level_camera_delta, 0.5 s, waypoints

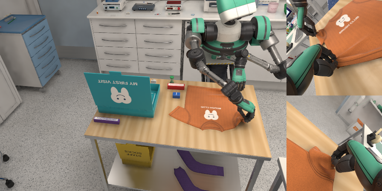R 479 895 922, 1 100 0, 100 -1 -10, 0, tips 16 51 119, 19 61 126, 4 56 124, -12 52 122, -28 54 110. L 499 901 1168, 0 100 0, 27 0 96, 0, tips 20 -53 118, 22 -64 126, 4 -51 122, -12 -53 122, -28 -55 109. Base. Camera 1739, -4 62 79, 100 6 0

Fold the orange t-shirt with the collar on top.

R477442493496515499500t504525484i501473488m501491495r500501500l500500500 L510452480498510500500t501477485i498529488m500504498r500499500l500500500 B500500501
